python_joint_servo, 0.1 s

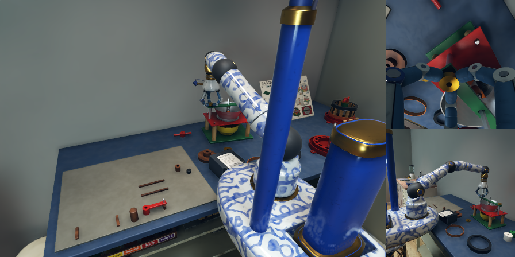R joints -15 58 -48 54 40 82 53, 661 -52 193, 0 0 -100, 25 -97 0, 21, tips 0 -20 132, 15 8 132, -16 10 132. Torso joints 592. Base. Camera -415 500 686, 82 -34 -47, -39 -92 0
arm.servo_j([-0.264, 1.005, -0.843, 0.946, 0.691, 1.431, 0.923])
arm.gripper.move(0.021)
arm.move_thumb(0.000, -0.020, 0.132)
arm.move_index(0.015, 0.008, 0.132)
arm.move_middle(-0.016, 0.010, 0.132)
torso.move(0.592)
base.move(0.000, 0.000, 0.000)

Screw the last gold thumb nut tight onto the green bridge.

arm.servo_j([-0.296, 1.029, -0.932, 0.958, 0.767, 1.452, 1.334])
arm.gripper.move(0.006)
arm.move_thumb(0.000, -0.012, 0.127)
arm.move_index(0.003, 0.003, 0.125)
arm.move_middle(-0.004, 0.002, 0.124)
